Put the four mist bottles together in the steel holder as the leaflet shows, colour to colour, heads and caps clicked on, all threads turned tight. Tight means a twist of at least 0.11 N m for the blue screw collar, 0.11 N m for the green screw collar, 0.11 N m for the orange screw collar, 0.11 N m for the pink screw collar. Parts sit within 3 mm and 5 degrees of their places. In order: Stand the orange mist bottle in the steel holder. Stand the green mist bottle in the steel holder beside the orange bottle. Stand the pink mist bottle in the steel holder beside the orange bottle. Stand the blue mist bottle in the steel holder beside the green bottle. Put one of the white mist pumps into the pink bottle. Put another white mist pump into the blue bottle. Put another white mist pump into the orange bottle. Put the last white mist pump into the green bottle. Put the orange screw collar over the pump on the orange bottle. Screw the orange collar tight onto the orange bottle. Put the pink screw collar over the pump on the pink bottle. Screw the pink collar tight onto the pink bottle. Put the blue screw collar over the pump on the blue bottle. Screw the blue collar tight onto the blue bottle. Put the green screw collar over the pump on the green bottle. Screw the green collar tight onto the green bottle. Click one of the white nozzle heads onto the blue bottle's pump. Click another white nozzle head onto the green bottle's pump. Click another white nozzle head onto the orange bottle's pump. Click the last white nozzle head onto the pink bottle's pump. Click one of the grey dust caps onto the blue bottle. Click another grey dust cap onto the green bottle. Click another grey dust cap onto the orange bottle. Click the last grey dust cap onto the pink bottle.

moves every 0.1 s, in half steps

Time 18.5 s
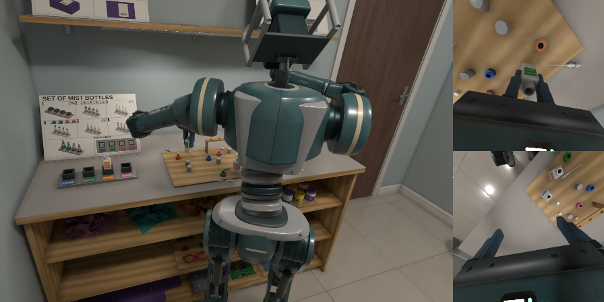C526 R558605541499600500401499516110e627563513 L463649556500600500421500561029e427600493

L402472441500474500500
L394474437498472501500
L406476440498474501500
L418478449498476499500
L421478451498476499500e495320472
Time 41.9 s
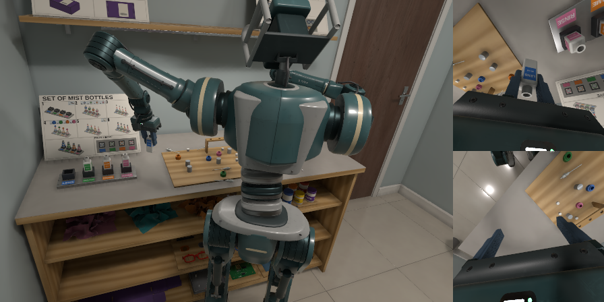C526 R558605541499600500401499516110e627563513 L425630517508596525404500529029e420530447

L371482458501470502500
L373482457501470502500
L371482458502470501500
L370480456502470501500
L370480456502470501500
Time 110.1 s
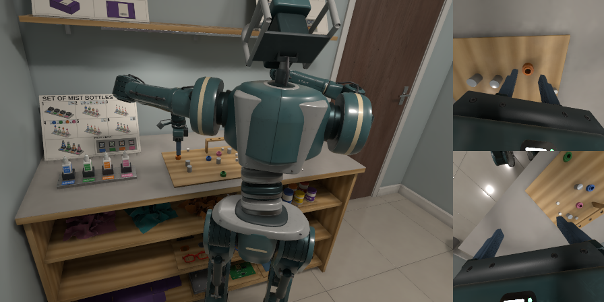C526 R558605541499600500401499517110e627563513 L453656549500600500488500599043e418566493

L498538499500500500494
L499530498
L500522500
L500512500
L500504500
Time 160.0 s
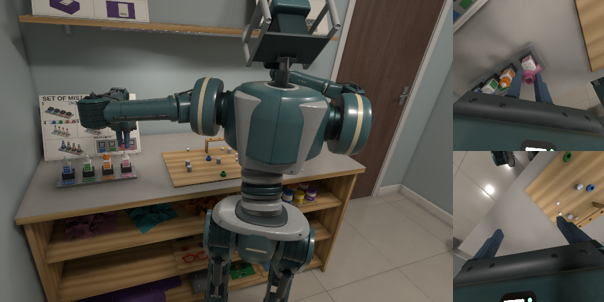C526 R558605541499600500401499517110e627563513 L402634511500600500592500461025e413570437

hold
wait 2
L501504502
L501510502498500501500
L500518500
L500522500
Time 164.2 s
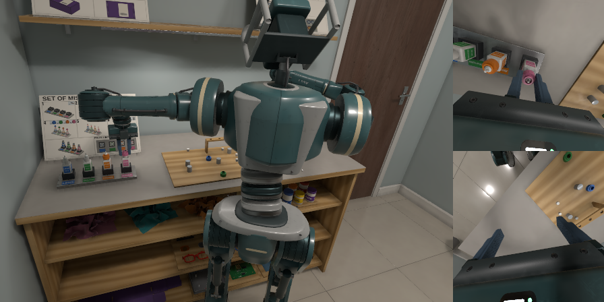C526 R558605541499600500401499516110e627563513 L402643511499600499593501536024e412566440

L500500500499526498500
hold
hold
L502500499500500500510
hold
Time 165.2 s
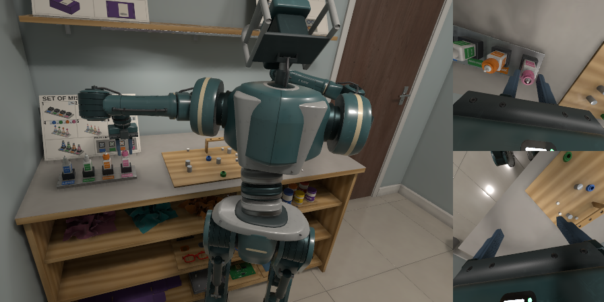C526 R558605541499600500401499517110e627563513 L402643511499600499586501551034e412565441

L500498500501390502500
L500500500500384500500
L500500500500386500500e498502499
L500500500501384502500
L500500500501386502500e499504498
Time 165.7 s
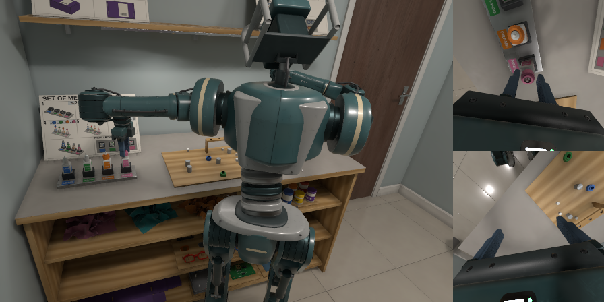C526 R558605541499600500401499517110e627563513 L402643511499600499499501600034e412566440

L500500500500386500500
L500500500500386500500e498504499
L500500500500386500500
Re502500499 L500500500501386502500e501506498
L500500500501384502500
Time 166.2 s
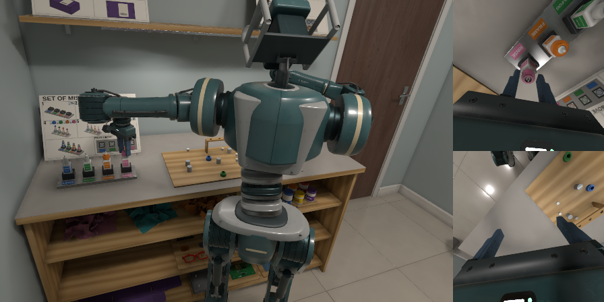C526 R558605541499600500401499516110e627563513 L402642511499600499413500550034e412567440

L502500499500386500500
L500500500500386500500e501506498
L500500500500386500500
L500500500500386500500
L500500500500386500500e501504502
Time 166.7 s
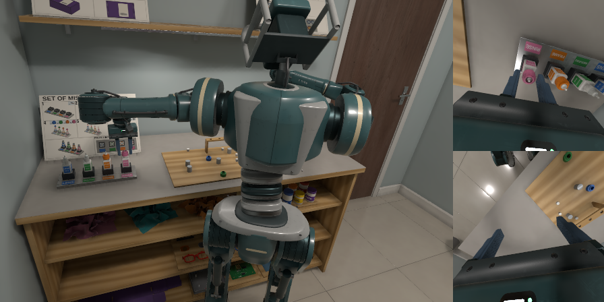C526 R558605541499600500401499516110e627563513 L402642511500600499413499450034e412568440

L500500500500386500500
L500500500501386502500e501508498
L500500500501386502500
L500500500500386500500
L500500500500394500500e500504500
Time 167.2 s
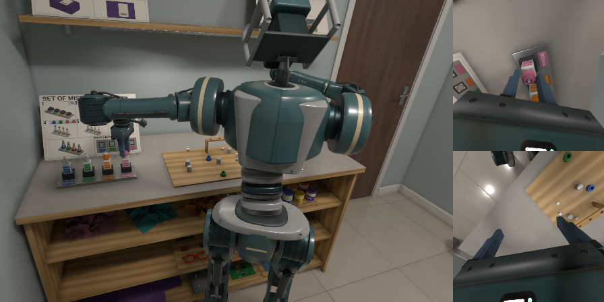C526 R558605541499600500401499516110e627563513 L402643511500600499499499400034e412569439

L500500500500430500500
hold
L500500500500496500500
L500500500500500500479
hold
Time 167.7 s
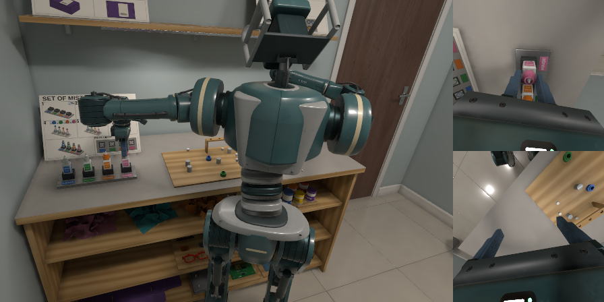C526 R558605541499600500401499517110e627563513 L402643511500600499520499402027e412569439

hold
hold
L500500500500508500500
L500500500500546500500
L500502500500588500500
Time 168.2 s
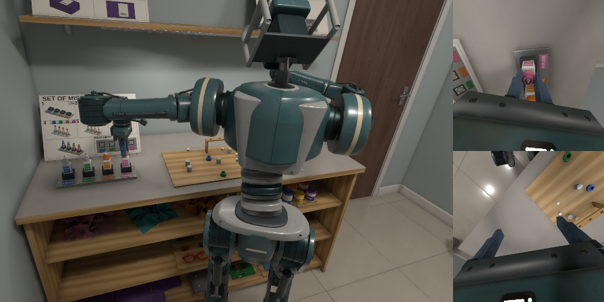C526 R558605541499600500401499516110e627563513 L402643511500600499498499400024e412569439

L500502500500610500500e500498500
L500502500500614500500
L500502500499614498500e500498500
L501502502499616498500
L501502502500616500500e499498504
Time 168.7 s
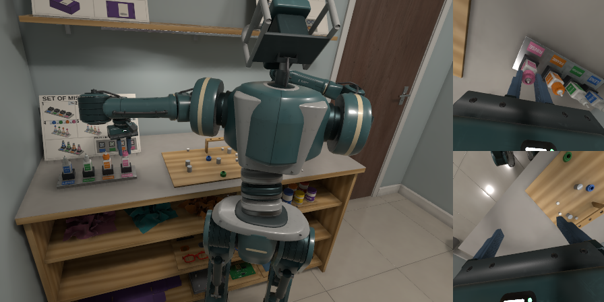C526 R558605541499600500401499516110e627563513 L402643511500600499413499451024e412568440

L501502502500616500500
L501502502500616500500e501502498
L501502502499616498500
L501502502499616498500
L501502502499614498500e501498502
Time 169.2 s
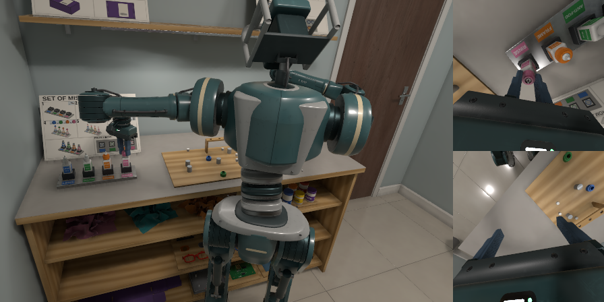C526 R558605541499600500401499516110e627563513 L402643511499600498414500551024e412567440

L500504500501614498500
L500504500501614498500
L500502500502616499500e498498499
L502502501500616500500
L501502502500616500500e498500501
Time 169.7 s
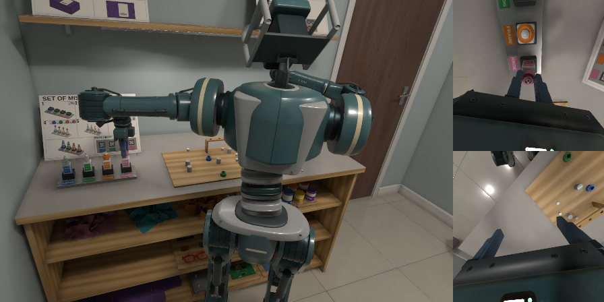C526 R558605541499600500401499516110e627563513 L402643511499600498500502600024e412566440

L501502502501614498500
L500502500501616498500e499502498
L502502499501614498500
L502502501501614498500
L502502501499608498500e498502501
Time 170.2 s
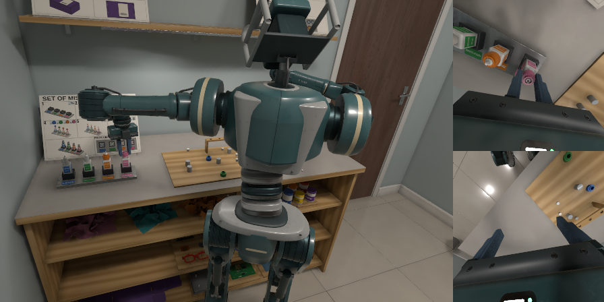C526 R558605541499600500401499516110e627563513 L402643511499600499586501551024e412565441

L501502502499568498500
L500502500501528498500
L502502499
hold
L502502499500500500510
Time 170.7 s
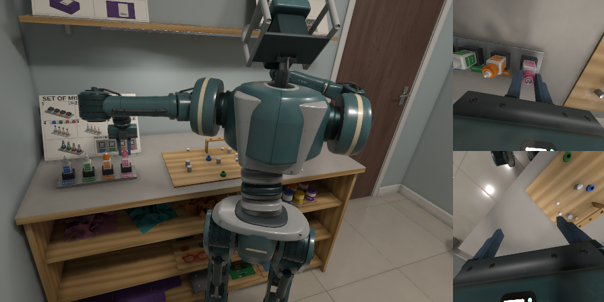C526 R558605541499600500401499516110e627563513 L402643511499600499595501531024e412566440

hold
hold
hold
L498500501500492500500
L498498501500454500500
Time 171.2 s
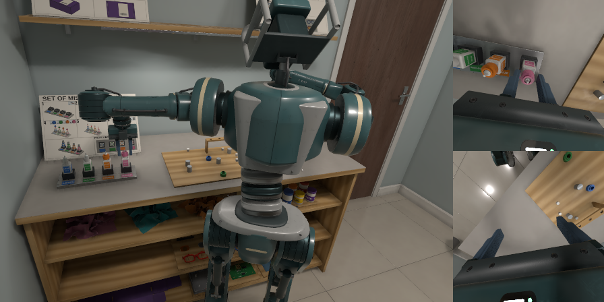C526 R558605541499600500401499517110e627563513 L402643511499600499593501537034e412566440

L500498500500410500500
L500498500500390500500e498504501
L500500500501386502500
L500500500501386502500e498504499
L500500500500386500500
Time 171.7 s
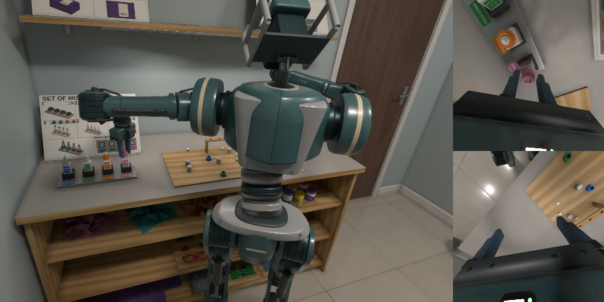C526 R558605541499600500401499516110e627563513 L402643511499600499520501598034e412566440

L500500500500384500500e498504501
L500500500498386501500
L500500500498384501500e498504501
L500500500501386502500
Re502500499 L500500500501386502500e501506498
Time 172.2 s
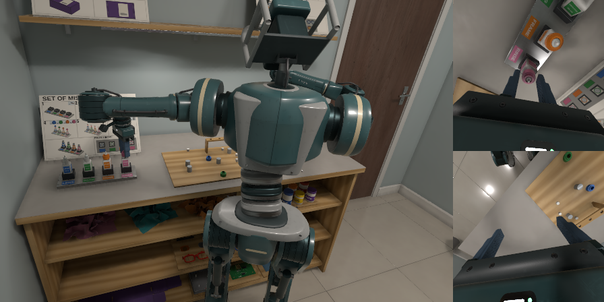C526 R558605541499600500401499516110e627564513 L402643511499600499426500567034e412567440

L500500500501384502500
L500500500500384500500e501506502
L500500500500386500500
L500500500500386500500e500504500
L500500500500386500500
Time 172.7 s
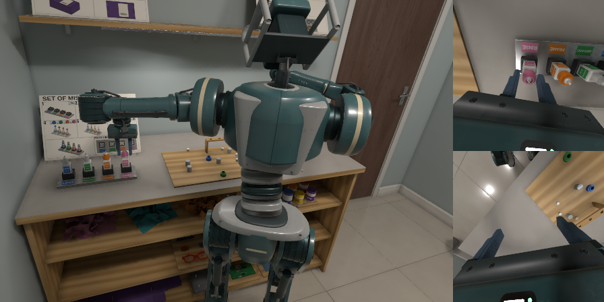C526 R558605541499600500401499516110e627563513 L402643511500600499405500469034e412568440

L500500500501386502500e501504498
L500500500501384502500
L500500500500384500500e501508502
L500500500500384500500
L500500500501386502500
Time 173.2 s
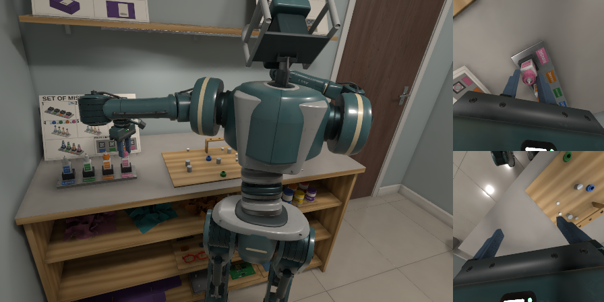C526 R558605541499600500401499516110e627563513 L402643511500600499479499402034e412569440

L500500500501394502500e501504496
L501500502500432500500
L500500500500474500500
hold
L500500500500500500479
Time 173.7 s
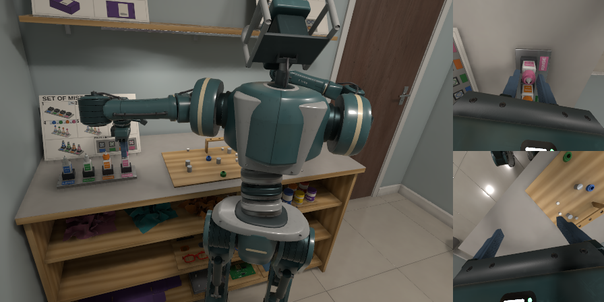C526 R558605541499600500401499517110e627563513 L402643511499600499520499402034e412569439

hold
hold
hold
L500500500500508500500
L500500500500546500500
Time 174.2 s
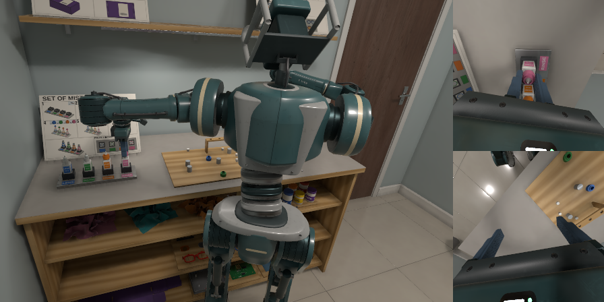C526 R558605541499600500401499516110e627564513 L402643511500600499514499401025e412569440

L500502500499588498500e500498500
L500502500499610498500
L500502500500614500500
L500502500500616500500e500496500
L500502500499614498500
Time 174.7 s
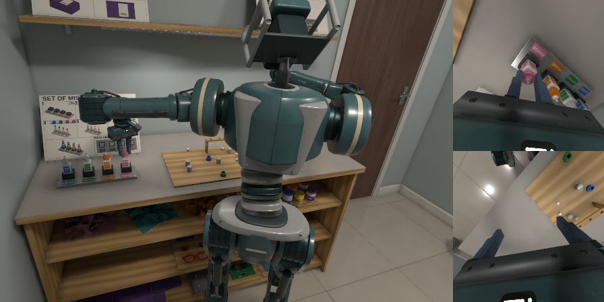C526 R558605541499600500401499516110e627564513 L402643511499600499425499434025e412568440

L501502502499616498500e501504502
L501502502499614498500
L501502502501616498500
L501504502501616498500e500496500
L502502501502614499500
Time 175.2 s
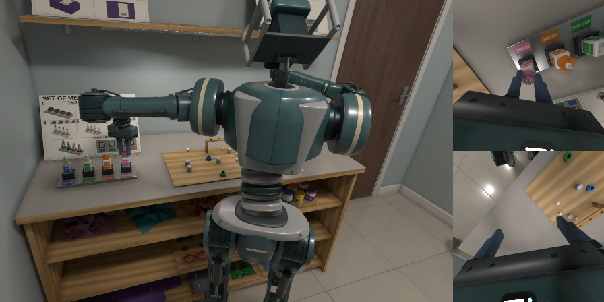C526 R558605541499600500401499516110e627563513 L402643511500600499405500532025e412567440

L502502501500616500500e501500498
L502504499499616498500
L500504500499614498500
L500504500499614498500e498498501
L501502502499614498500
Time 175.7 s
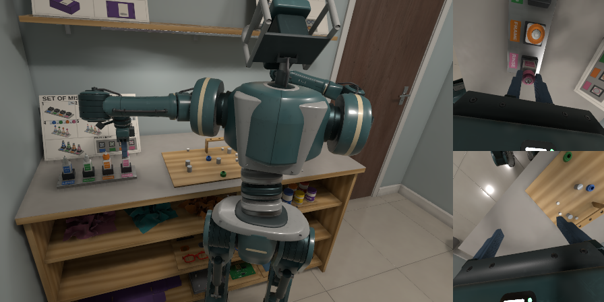C526 R558605541499600500401499517110e627563513 L402643511499600499480501598025e412566441

L501502502501614498500e498500499
L502504499501614498500
L502502499501614498500e499502498
L502502501500616500500
L501504502501616498500
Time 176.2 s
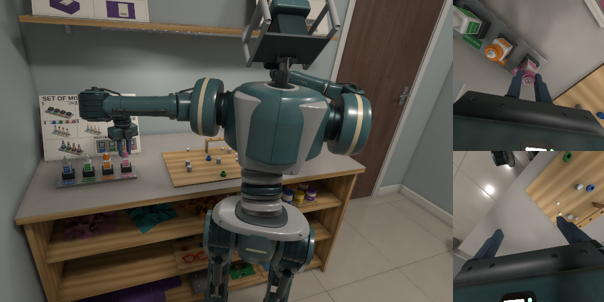C526 R558605541499600500401499516110e627564513 L402644511499600499575502566025e412566441

L501502502501608498500e499500498
L502502499501568498500
L502502499
hold
hold
L502502499500500500510
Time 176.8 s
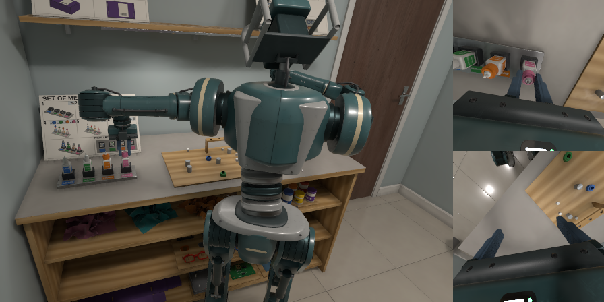C526 R558605541499600500401499516110e627563513 L402644511499600499595501531025e412566440

L502502499500500500509
hold
hold
L498500501500474500500
L498498501500430500500
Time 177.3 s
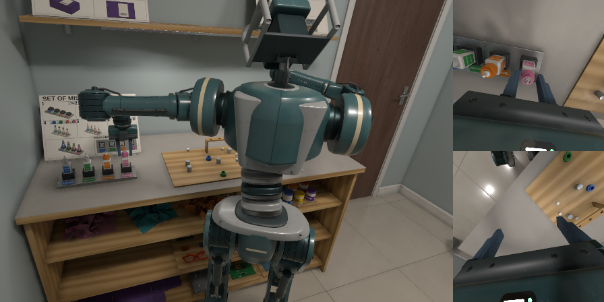C526 R558605541499600500401499516110e627563513 L402644511499600499593501537034e412566441

L500498500500398500500e498504501
L500498500500388500500
L500500500500384500500e499504498
L500500500501384502500
L500500500501386502500e498504499
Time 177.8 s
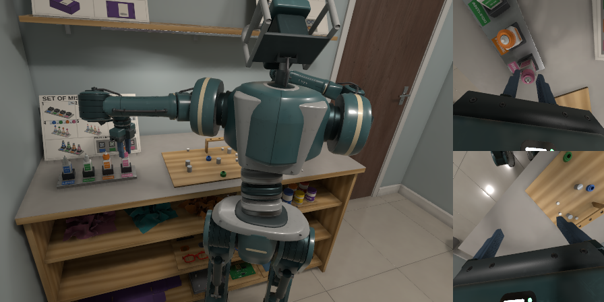C526 R558605541499600500401499516110e627563513 L402644511500600499520501598034e412566440

L500500500500386500500
L500500500500386500500e498504501
L500500500500386500500
L500500500500386500500e500506500
L500500500500386500500
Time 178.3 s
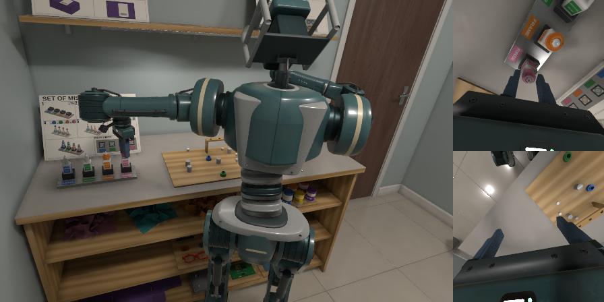C526 R558605541499600500401499517110e627564513 L402644511500600499426500567034e412567440

Re502502499 L500500500499386502500e500506500
L500500500499386502500
L501500502500386500500
Re501500502 L500500500500386500500e499506498
L500500500500386500500
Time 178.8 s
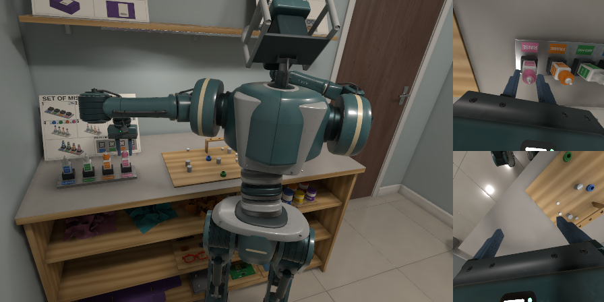C526 R558605541499600500401499517110e627564514 L402644511500600499405499470034e412568440

L500500500501386502500
L500502500501384502500e500504500
Re500496500 L500500500501384502500
L500500500500386500500e501508496
L500500500500386500500
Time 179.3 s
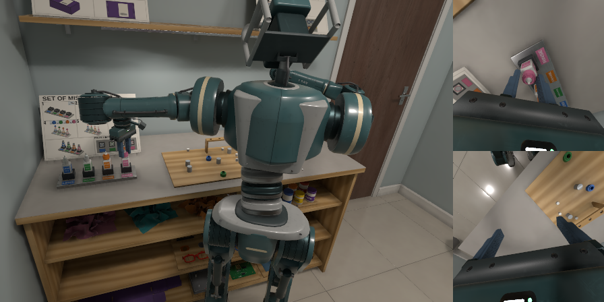C526 R558605541499600501401499516110e627563514 L402644511500600499477499403034e412568440

L500500500500386500500
L500498500501386502500e501506498
L500500500501386502500
L500500500501386502500
L500500500500412500500
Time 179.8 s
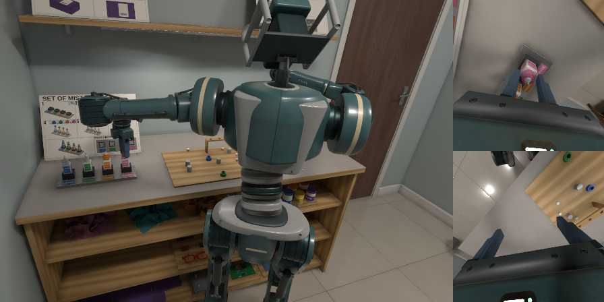C526 R558605541499600500401499516110e627564514 L402644511499600499573500431034e412569440

L502500501500456500500e501504496
L500500500500488500500
hold
L500500500500500500500
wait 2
L499500498500500500480
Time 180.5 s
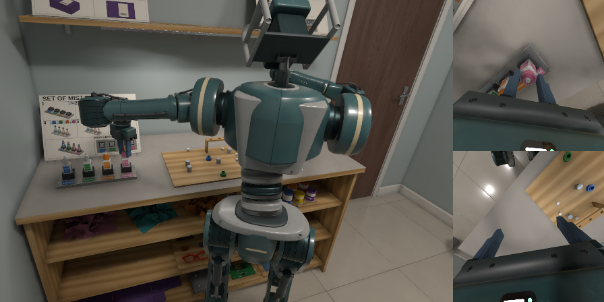C526 R558605541499600500401499517110e627564514 L403644511500600499585500447034e412570440

hold
hold
hold
hold
hold
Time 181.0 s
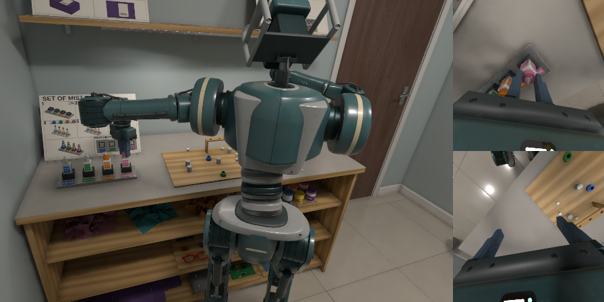C526 R558605541499600500401499517110e627564514 L402644511500600499585500447025e413570439

L500502500500526500500
L500502500500568500500
L500502500500600500500e500498500
L501502502499610498500
L501502502499614498500e499500504
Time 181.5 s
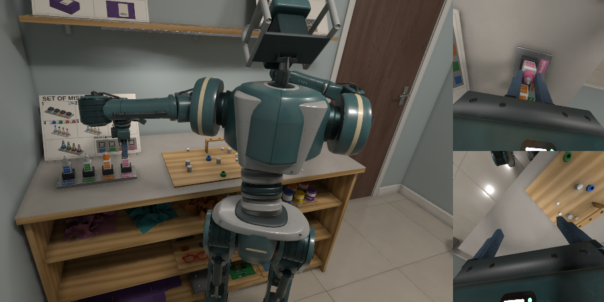C526 R558605541499600500401499516110e627564514 L402644511500600499529499404025e412569440

L501502502499614498500
L500502500502612499500
L500502500501612498500e500498500
L501504502499612498500
L501504502499614498500e500500500
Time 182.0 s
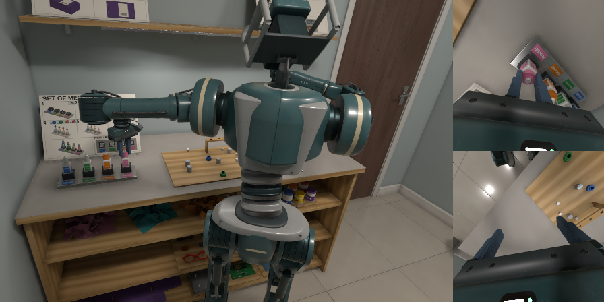C526 R558605541499600500401499516110e627564514 L402644511500600498433499426024e412568440

L501502502500614500500
L501502502501612498500e501502502
L501502502499612498500
L502504501499612498500
L502504499500612500500e501502502
